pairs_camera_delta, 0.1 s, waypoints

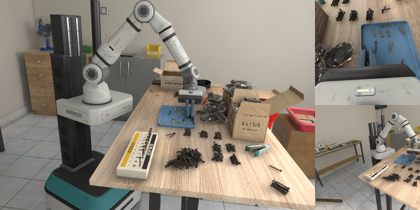R 149 46 1075, -8 90 -43, -100 -6 5, 9. Base. Camera 412, 4 -94 -33

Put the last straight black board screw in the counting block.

position x=+0 y=+0 z=+0 rotation rx=+0.0 ry=+0.5 rz=+0.1 grip=-9 | base forward=-1 left=+0 turn_left=+0.0
